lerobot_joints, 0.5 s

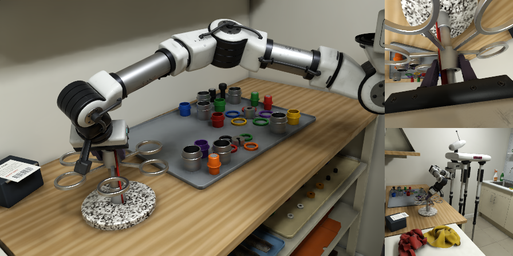R joints -28 108 -110 66 -92 108 -48, 664 451 149, 43 -45 -78, 72 70 -1, 41. Torso joints 668. Base. Camera 9 853 541, 63 -65 -41, -73 -68 -5
{"j1.pos": -28.4, "j2.pos": 108.1, "j3.pos": -109.8, "j4.pos": 65.6, "j5.pos": -92.4, "j6.pos": 107.6, "j7.pos": -47.8, "grip.pos": 37, "t1.pos": 668.1, "forward.pos": 0.0, "left.pos": 0.0, "turn_left.pos": 0.0}

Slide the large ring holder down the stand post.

{"j1.pos": -28.6, "j2.pos": 106.3, "j3.pos": -110.7, "j4.pos": 65.9, "j5.pos": -93.3, "j6.pos": 106.2, "j7.pos": -46.5, "grip.pos": 27, "t1.pos": 668.2, "forward.pos": -0.2, "left.pos": 0.2, "turn_left.pos": 0.0}
